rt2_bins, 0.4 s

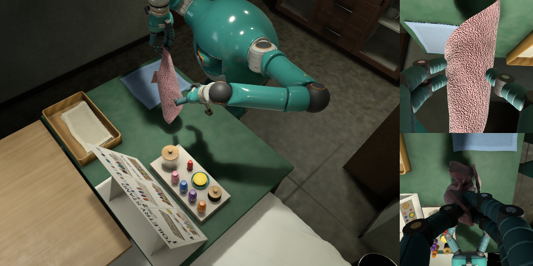R 423 22 357, 0 0 -100, -100 1 0, 0, tips 0 -8 146, 12 3 147, -12 5 146. L 427 141 215, -1 -74 -67, 100 -2 1, 46, tips 0 32 145, 12 -31 147, -12 -31 146. Base. Camera 942 719 1057, -43 -40 -81, -73 68 5

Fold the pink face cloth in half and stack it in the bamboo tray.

0 128 128 128 128 128 128 255 128 128 128 128 128 128 128 128 128 128 132 128 122 128 128 162 128 128 128 128 128 128 128 128 128 128 128 128
